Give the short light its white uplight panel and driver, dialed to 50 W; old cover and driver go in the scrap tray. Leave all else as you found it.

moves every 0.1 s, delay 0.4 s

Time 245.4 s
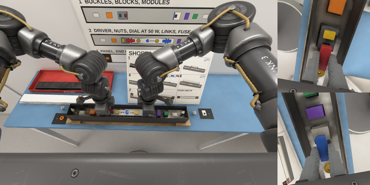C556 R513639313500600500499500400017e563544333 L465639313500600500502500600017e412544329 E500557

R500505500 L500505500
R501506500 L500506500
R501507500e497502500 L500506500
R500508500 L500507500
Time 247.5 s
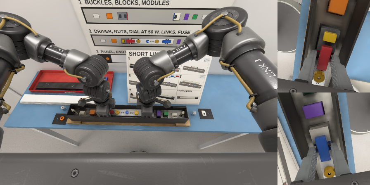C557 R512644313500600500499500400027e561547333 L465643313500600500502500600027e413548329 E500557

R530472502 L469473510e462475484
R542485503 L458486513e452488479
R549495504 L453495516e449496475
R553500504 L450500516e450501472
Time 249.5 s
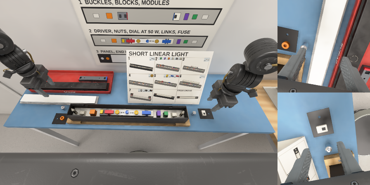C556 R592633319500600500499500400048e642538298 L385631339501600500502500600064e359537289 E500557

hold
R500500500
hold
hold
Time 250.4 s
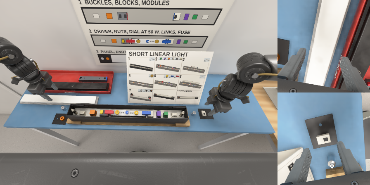C557 R594645319500600500499500400048e643546297 L383642339500600500502500600064e360543291 E500557

L500518500
L500513500
L500509500
L500505499
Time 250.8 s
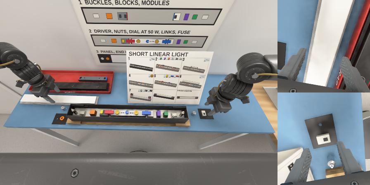C556 R594644319500600500499500400048e643546297 L383649339501600500502500600064e361547293 E500557

hold
hold
L500499500500500500477
hold
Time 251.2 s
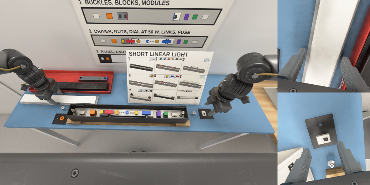C556 R594644319500600500499500400048e643546297 L383655339500600500502500600064e362551294 E500557

hold
hold
L500500500
hold
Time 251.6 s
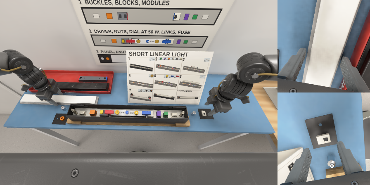C556 R594644319500600500499500400048e643546297 L383656339500600500502500600061e362551294 E500557

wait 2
L500492500e500491501
L500482500e498486498
L500469500
L501459499
L504451499
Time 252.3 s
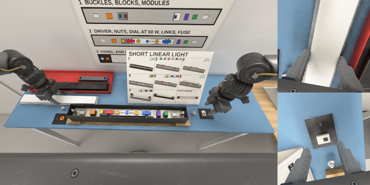C556 R594644319500600500499500400048e643546297 L383656339500600500502500600049e362551294 E500557

L510451497
L525463494
L540477490
L549489488e514492517
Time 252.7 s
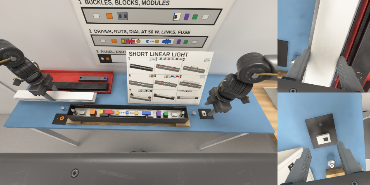C557 R594644319500600500499500400048e643546297 L383642339500600500502500600049e360544291 E500557

L553496487500500500500e518494522
L553499487e521496525
L553500486e524498527
L553500486e527499528
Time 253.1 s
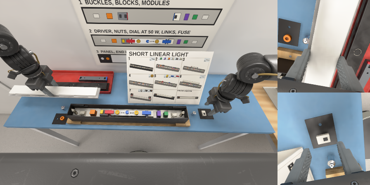C556 R594644319500600500499500400048e643546297 L398628335500600500502500600049e362536293 E500557

L553500486e532499530
L553499486e537499531
L554499486e540498531
L552500486
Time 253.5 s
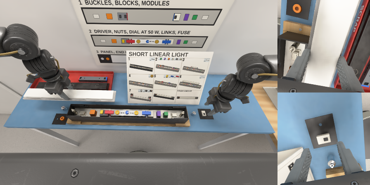C556 R594645319500600500499500400048e643546297 L417628331500600500502500600049e368535301 E500557

L552499487
L553499487
L553499486
L552499486e559492519
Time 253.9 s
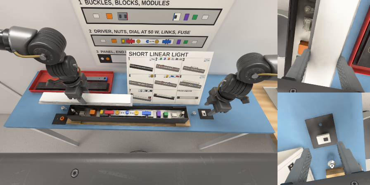C557 R594645319500600500499500400048e643546297 L440628325500600500502500600049e383534314 E500557

L553499486e563486515
L551499487500500500500e560490511
L549500487e554498508
L541504489e544505505
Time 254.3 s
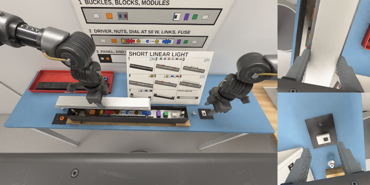C557 R594644319500600500499500400048e643546297 L462628320500600500502500600049e404535325 E500557

L529509492e532509503
L515511496
L505510499
L500506499
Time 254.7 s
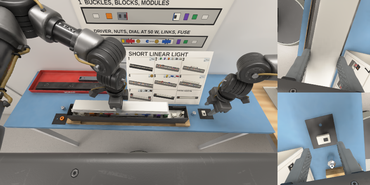C556 R594645319500600500499500400048e642546297 L483628314500600500502500600049e429532331 E500557

L499502500
hold
hold
hold
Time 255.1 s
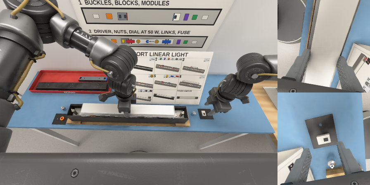C557 R594645319500600500499500400048e642546297 L489633313500600500502500600049e438536332 E500557

L499500500
L498502501500499500500
L499504500
L500505500
L500505500
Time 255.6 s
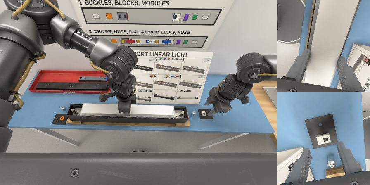C557 R594645319500600500499500400048e642546297 L489633313500600500502500600049e438536332 E500557

L499505500
L500505500
L500506500
L500506500
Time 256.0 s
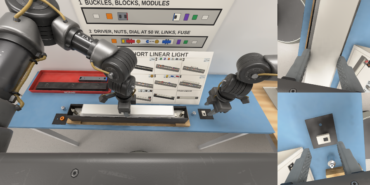C557 R594645319500600500499500400048e643546297 L489635313500600500501500600049e438538332 E500557

L500507500
hold
hold
L500504500
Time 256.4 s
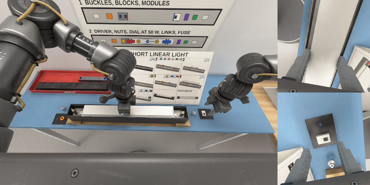C556 R594645319500600500499500400048e643546297 L489637313501600500501500600049e438540332 E500557

L500501500
L499499500
hold
L499501500
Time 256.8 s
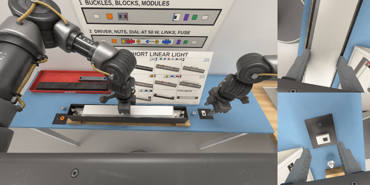C556 R594645319500600500498500400048e643546298 L488637314501600500501500600049e438540333 E500557

L499503500
L499505500
L500505500
L500504500
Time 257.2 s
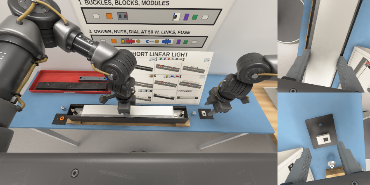C557 R594645319500600500499500400048e642546297 L488637313500600500501500600049e438540332 E500557

hold
hold
L500501500
R500500500 L500500500500500499514
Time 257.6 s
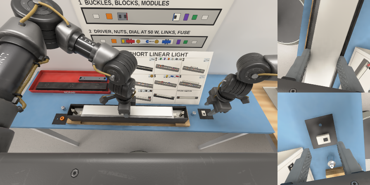C556 R594645319500600500499500400048e642546298 L488638313499600500501500600049e438541332 E500557

L500500500500500499512
hold
hold
hold
hold
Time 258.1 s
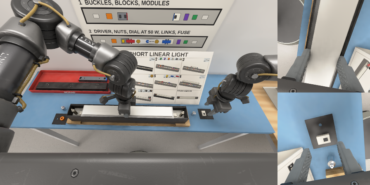C557 R594645319500600500499500400048e643546297 L488638313499600500501500600050e438541332 E500557

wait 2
L499492500
L498483500
L493473500
L484470499500500500481e481471496
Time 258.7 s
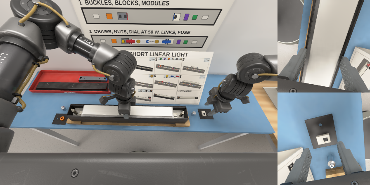C556 R594645319500600500499500400048e643546297 L488638313500600500501500600061e438541332 E500557

L468478499
L454490498
L447498498
L446500499
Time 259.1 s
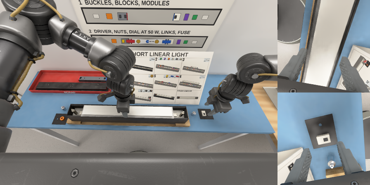C557 R594645319500600500499500400048e643546297 L487632313500600500501500600061e436536332 E500557

L447500498
L448500498e445498479
L448500498
L447500498
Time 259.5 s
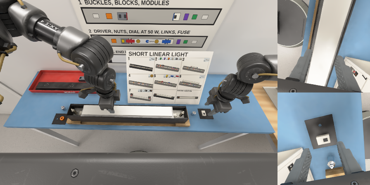C557 R594644319500600500499500400048e643546297 L467626312500600500501500600042e412530327 E500557

L447500498
L446500498
L448500498
L448500498e455504454
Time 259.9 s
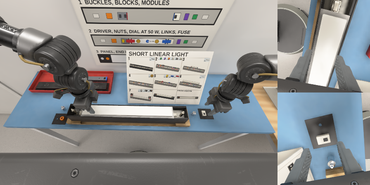C556 R594644319500600500499500400048e643546297 L448625312500600500501500600042e394530320 E500557

L448500498e459504452
L449503499e465508453
L454514499
L461526499
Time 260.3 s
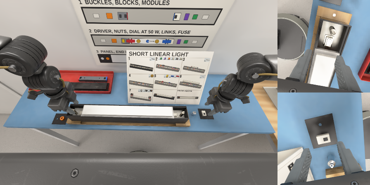C557 R594644319500600500499500400048e643546297 L426626311500600500501500600042e371532303 E500557

L475535499
L489537500
L498529500
L500519500
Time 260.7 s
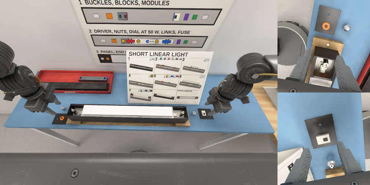C556 R594644319500600500499500400048e643546298 L405628310501600500501500600042e356536283 E500557

L501509500
L500503500
hold
hold
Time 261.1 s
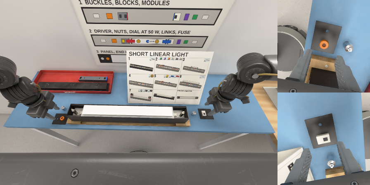C557 R594644319500600500499500400048e643546297 L398642310500600500501500600042e354544280 E500557

hold
R500506500 L500505500
R500512500 L500512499
R500519500 L500519500500501500500
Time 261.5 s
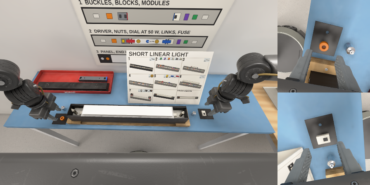C556 R594644319500600500499500400048e643546297 L398644310500600500501500600042e354545281 E500557

R500523500 L500523500
R500522500 L500522500
R500518500 L500518500
R501513500 L501512500e501512500
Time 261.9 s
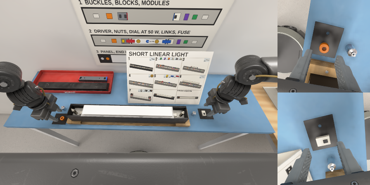C556 R594648319500600500498500400048e642548298 L398648310500600500501500600042e354546282 E500557

R500509499 L500509500e500511498
hold
R500501500
hold
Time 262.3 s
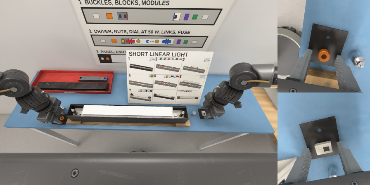C557 R594657319500600500499500400048e641553299 L398656310500600500502500600042e355551283 E500557

R500500500500500500473 L501500500500500500470
hold
hold
hold
hold
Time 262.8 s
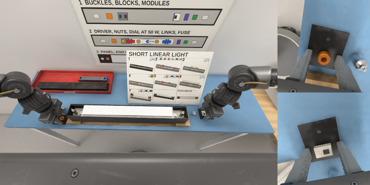C556 R594658319500600500499500400048e641555299 L398658310500600500502500600042e355554283 E500557

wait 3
R500492500 L500494500
R500484500 L500487500
R500476500 L500480500
R497472499e502480500 L500476499
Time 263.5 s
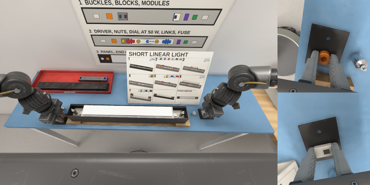C556 R594658319500600500499500400029e641555299 L398658310500600500502500600020e355554283 E500557

R488475498 L502473500
R477480497 L504472501
R471482496 L507473501
R471480496 L510473501
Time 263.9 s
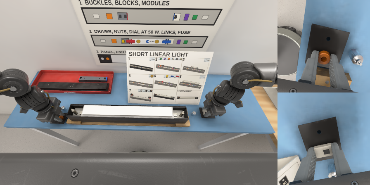C557 R594653319500600500499500400029e642552298 L398654310500600500502500600020e354552282 E500557

R472477496 L514472502
R473475495 L518473502
R468478495 L528481504e515485525
R463483494 L537491505
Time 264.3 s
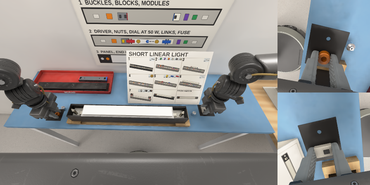C556 R586643318500600500498500400029e638546303 L400642310500600500502500600020e354547281 E500557

R456491495e456489531 L541497506
R453497494e450494531 L540500506e530493538
R457500494e454498526 L533501505e530490532
R465501494 L525501503e523493523
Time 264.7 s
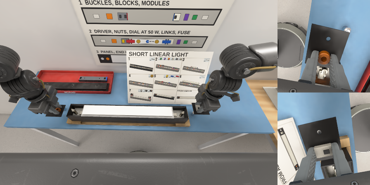C556 R574634316500600500498500400029e628540312 L408632311500600501502499600020e357541287 E500557

R479504496 L515503501e513498513
R492507498 L506507500
R499505500
R500502500 L500502500
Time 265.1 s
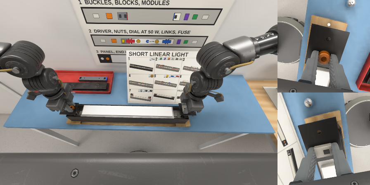C557 R556631313501600500499500400029e609536323 L424631313499600500502500600020e370537303 E500557

hold
R500500499
hold
R500501500 L501501500
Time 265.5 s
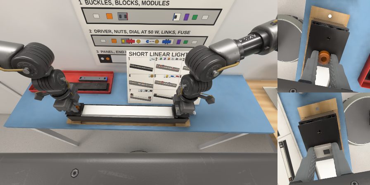C556 R550633312500600500499500400029e602539327 L427633314500600500502500600020e374538307 E500557

R500503500 L501503500
R499505500 L501504500
R499505500 L500505499
R500505500 L500506499
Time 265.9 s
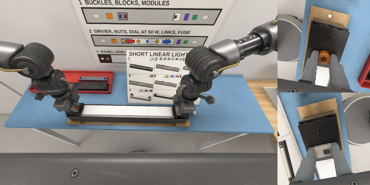C556 R550633312500600500499500400029e603539327 L427633314500600500502500600020e374538307 E500557

R500506499 L500506500
R500506500 L500506500
R500506500 L500506500
R500505500 L500504500
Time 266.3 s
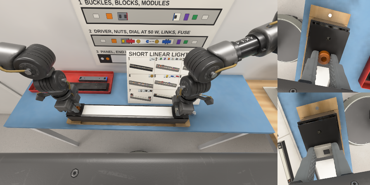C557 R550635312500600500499500400029e602540327 L428635314500600500502500600020e374539307 E500557

hold
hold
R500501500500500500515 L500500500500500500515
R500501500500500500512 L500500500500500500512
